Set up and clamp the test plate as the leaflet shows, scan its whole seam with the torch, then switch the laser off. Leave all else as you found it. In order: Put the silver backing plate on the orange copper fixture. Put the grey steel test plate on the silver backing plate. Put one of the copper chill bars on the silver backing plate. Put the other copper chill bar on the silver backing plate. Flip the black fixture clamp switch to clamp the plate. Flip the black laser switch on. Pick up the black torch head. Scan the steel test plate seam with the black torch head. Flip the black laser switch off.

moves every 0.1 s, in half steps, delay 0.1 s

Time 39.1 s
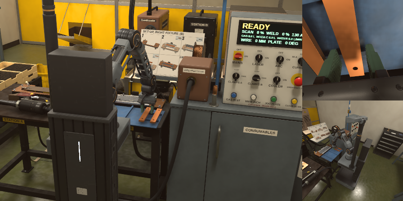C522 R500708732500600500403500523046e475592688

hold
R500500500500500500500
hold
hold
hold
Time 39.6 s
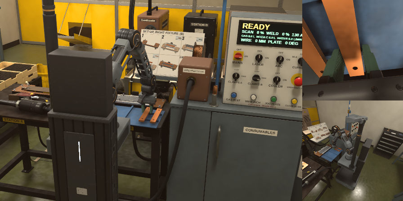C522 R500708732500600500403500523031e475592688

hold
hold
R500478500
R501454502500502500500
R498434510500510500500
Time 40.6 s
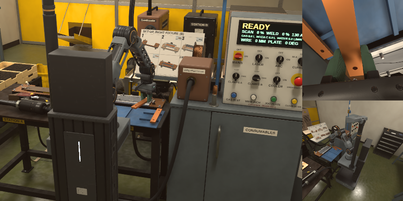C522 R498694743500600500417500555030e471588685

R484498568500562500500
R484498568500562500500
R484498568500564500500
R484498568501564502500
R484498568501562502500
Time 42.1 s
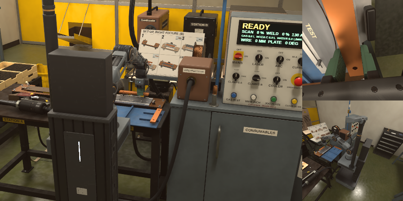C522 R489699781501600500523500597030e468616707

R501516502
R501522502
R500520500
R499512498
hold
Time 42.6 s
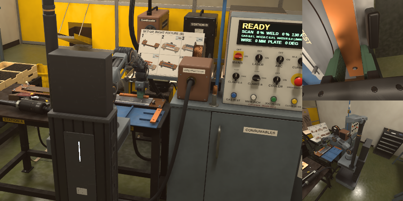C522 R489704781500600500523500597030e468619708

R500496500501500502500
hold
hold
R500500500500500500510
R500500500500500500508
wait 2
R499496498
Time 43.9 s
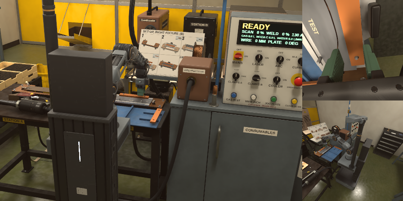C522 R490697778500600500516500599038e468612705

R534492410498438501500
R535498407498436501500
R535498407500434500500
R535498409499434498500
R535498409497434499500
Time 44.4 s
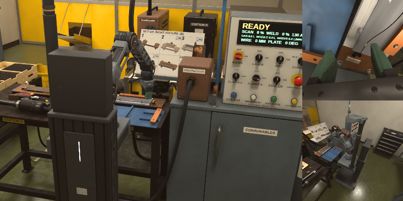C522 R499694755500600501459499591062e472595692

R535498407498434501500
R535498407500436500500
R535498409499436498500
R535498412497436499500
R527498429498448501500
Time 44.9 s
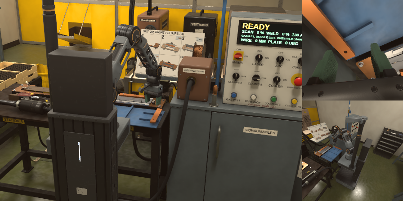C522 R509694729500600501414500551062e476585679

R519498448500462500500
R511500472499480498500
hold
R500500500
hold
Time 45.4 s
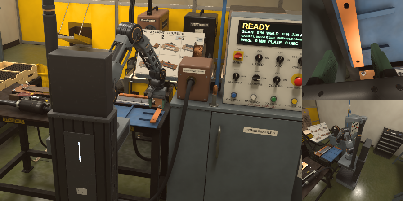C522 R513694717500600500403500523062e477581673

R501502502500500500484
R503518516
R505534529
R506548535
R506552530
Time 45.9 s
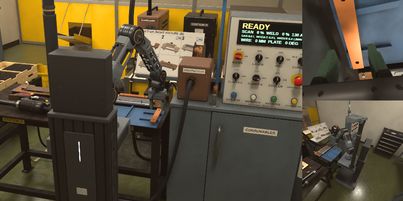C522 R514699721500600500403500523048e479585677

R503548521
R502538508
R501520502
R500506500
hold
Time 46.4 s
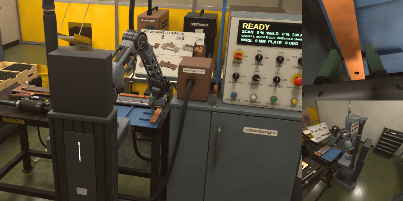C522 R515708725500600500403500523046e483592683

R500500500500500500466
hold
hold
hold
hold
hold
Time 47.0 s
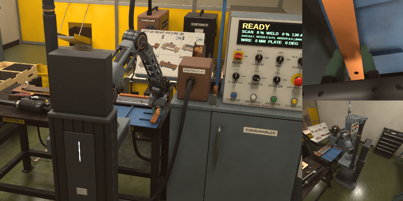C522 R515708725500600500403500523030e483592683

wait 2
R500478500
R498454501500502500500
R493434508498510501500
R485430519498520501500
R472452534500538500500
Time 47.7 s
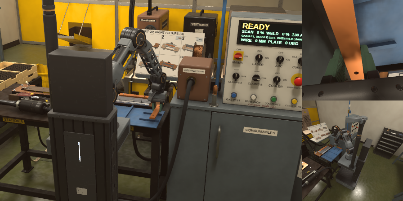C522 R514700726500600500404500527030e480588680

R458482545500556500500
R452498552500562500500
R452498552500562500500
R451496551501564502500
R451498551499564503500
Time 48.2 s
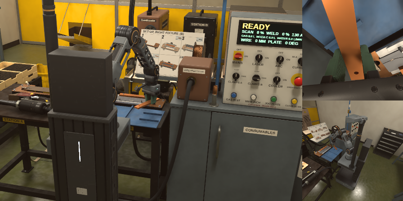C522 R503694738501600500428500569030e473587684

R452498552500564500500
R452498552500564500500
R451496551501564502500
R451496551501564502500
R453498550501562502500
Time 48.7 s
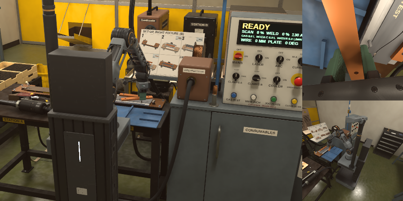C522 R490695752500600500481500598030e467591691

R458502545501556502500
R471514532500538500500
R486526513500518500500
R495520504501506502500
R500504500
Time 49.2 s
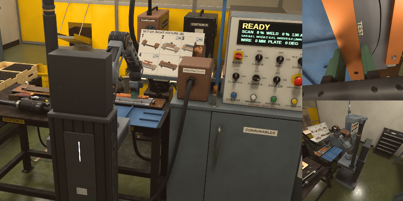C522 R481698762501600500523500597030e463597697

hold
hold
R497502499
R496510500
R497514499
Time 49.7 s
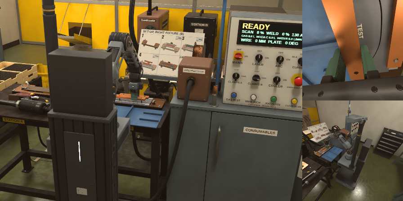C522 R481700762500600500523500597030e464598698

R500514500
R500518500
R500524500
hold
hold
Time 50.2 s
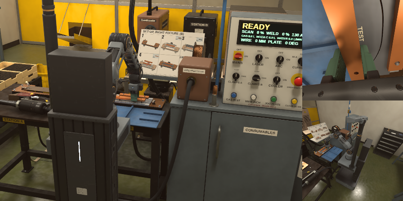C522 R480702762500600501523499597030e464599699

hold
R501512497
R501502497
R503494496
R505488496
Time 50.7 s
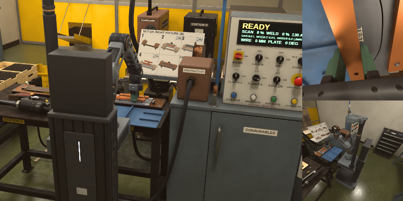C522 R481702762500600500523500597030e464599699

hold
R500492500
hold
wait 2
R500504500
R499512498
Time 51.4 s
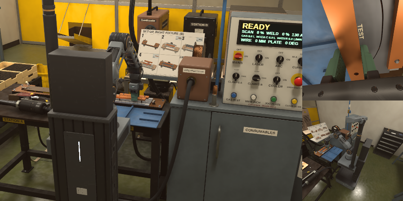C522 R481700762500600500523500597030e464598698

R499518498
R500516500501500502500
R500510500
hold
hold
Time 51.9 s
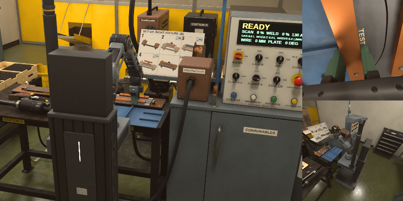C522 R481705762500600500523500597030e464601700

R500502500500500500510
R500502500500500500508
hold
hold
hold
hold
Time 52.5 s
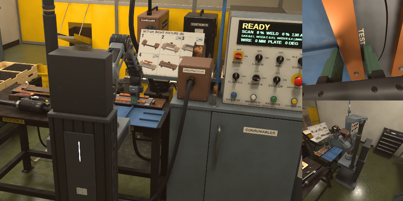C522 R481705762500600500523500597038e464601700

R499488498
R499466498
R504440494503500501490
R511422481506500504500
R521412461512500507500
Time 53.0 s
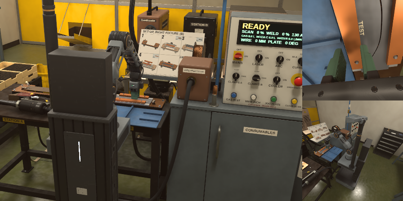C522 R481695761499600502523499597028e464596696

R530408438521500510500
R538408423527500509500
R542410417529502508500
R541410415530504507500
R541410415531504505500
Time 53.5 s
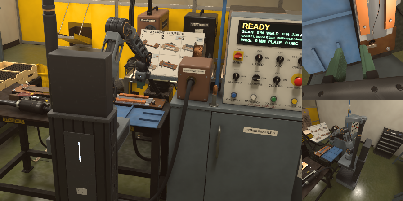C522 R490671742492597524525478594028e464576672

R540410413530506501500
R539412412529508499500
R539412412530508498500
R541412411532510498500
R545414411533512495500
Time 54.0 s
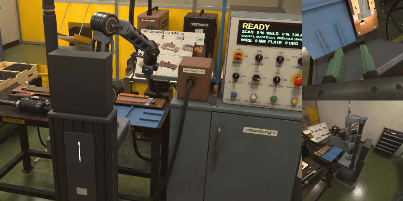C522 R501646718494585553531451582028e452566642

R549416409532512493500
R556420410531514491500
R563426411530514489500
R575434412530514488500
R590444416527516487500
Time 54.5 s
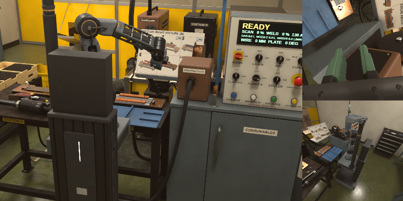C522 R515625693508565576534427559028e435567632

R604458422523516484500
R614470428521514483500
R621480434519514484500
R625490441518512482500
R626498444518512482500
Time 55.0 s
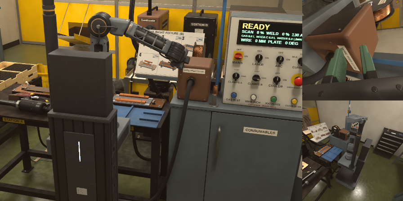C522 R544615673527545585528412537028e448565636

R628506448518512482500
R629512450518514482500
R629518450516514483500
R624524452516514483500
R617528458514516484500
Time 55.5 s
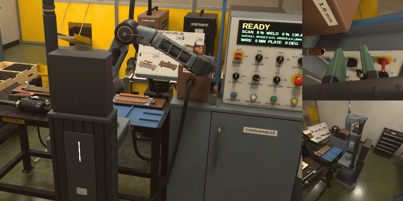C522 R578617659542525587516403520028e478572631

R610530461515516486500
R604532462514516487500
R601536461514518487500
R598536463514518487500
R585532469513514489500
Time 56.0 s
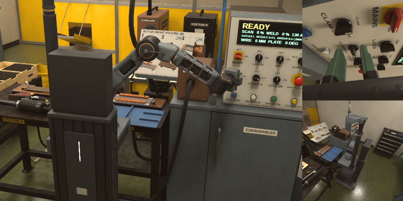C522 R607625648557508582505400506028e500587625

R565524477510510493500
R540514487506508495500
R517508494
R504504500
hold
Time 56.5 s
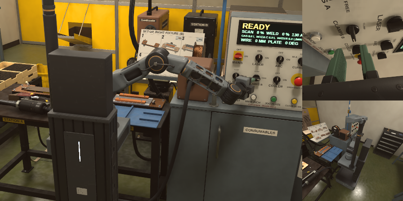C522 R619629644562500578500400500028e511600622

hold
R514500520
R526498539
R535500552499500498500
R536498551
R534498546
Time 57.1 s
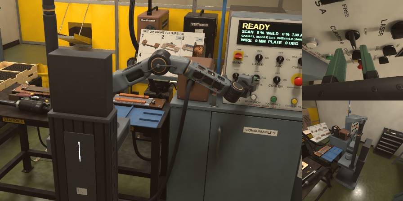C522 R624629651562500578499400500028e514603625

R526500534
R513500518
hold
hold
hold
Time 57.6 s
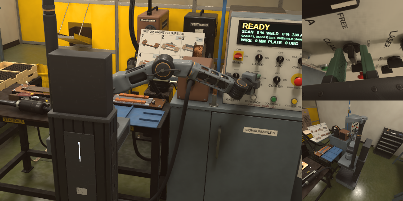C522 R629628659562500578499400500028e517609628

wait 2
R500500500472500465488
R500500500445500429500
R500500500434498416500
R500500500434500416500
R500502500434500416500
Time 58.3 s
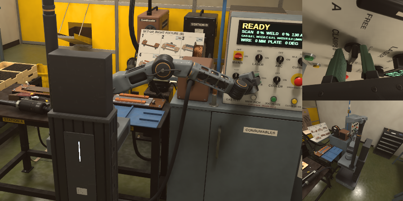C522 R629628658562499579459414531029e517609628

R502502499432500415500
R502500499432502415500
R500500500437502422500
R500500500461500452500
R500500500487500482500
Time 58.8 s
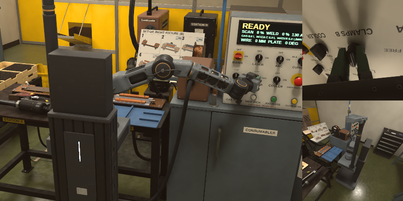C522 R629628659562499578422497562016e517609628

hold
R500500500500500500500
hold
R498500496500500500508
R488500486501500502500
R477498471504500505500
